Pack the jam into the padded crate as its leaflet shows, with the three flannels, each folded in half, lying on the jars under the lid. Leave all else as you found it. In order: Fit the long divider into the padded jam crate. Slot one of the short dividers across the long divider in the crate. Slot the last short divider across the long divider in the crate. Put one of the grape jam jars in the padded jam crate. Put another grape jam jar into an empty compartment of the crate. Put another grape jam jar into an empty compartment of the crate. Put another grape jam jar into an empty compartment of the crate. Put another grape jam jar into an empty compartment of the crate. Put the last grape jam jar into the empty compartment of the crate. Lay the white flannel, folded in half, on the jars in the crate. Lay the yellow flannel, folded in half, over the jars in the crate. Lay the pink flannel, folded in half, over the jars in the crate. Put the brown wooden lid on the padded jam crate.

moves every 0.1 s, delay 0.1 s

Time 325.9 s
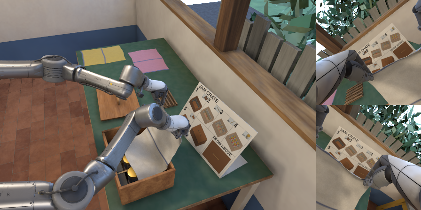C544 R532692404514599506592485537000t517544635i518557636m507548568r489547560e450651318 L514690452514599505408515463000t517456636i518446635m507451568r489453560e395646457

R487489494t505539480 L486489494501500499500t506459479
R484487493500500499500t505539480e503498488 L483487494t506459479e493497512
R483486492t505539480 L483486493t506459479
R484486492t505539480 L483486493500500500500t506459479
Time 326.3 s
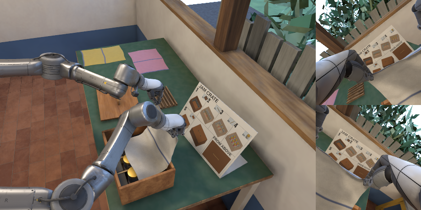C544 R526687402515599506592484537000t517544635i518557636m507548568r489547560e451652312 L508686450515599506409517463000t517456636i518446635m507451568r489453560e391647462

R485487493500499500500t505539480 L483487493500500500500t506459479
R485486493t505539480 L484487492t506459479
R484486493500500499500t505539480 L484486493500500500500t506459479
R483486492t505539480 L483486492t506459479
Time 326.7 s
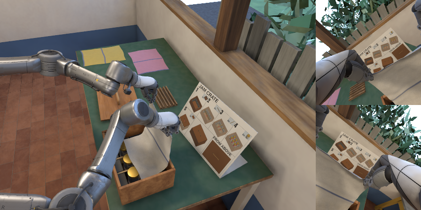C544 R520682399516598506591483537000t517544635i518557636m507548568r489547560e451652306 L502681447516598507409517463000t517456636i518446635m507451568r489453560e387646467

R483487493t505539480 L483486493500500499500t506459479
R484486493501500500500t505539480 L483486493t506459479
R485486493t505539480 L484487493t506459479
R484486493500500499500t505539480 L484487493501500500500t506459479
